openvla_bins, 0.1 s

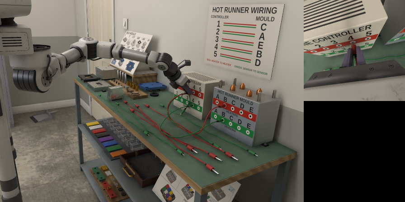R 184 -47 1311, 58 58 57, 49 31 -81, 14. Base. Camera 505, 3 -95 -32

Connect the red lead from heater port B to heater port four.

131 128 130 128 128 128 1 128 128 128
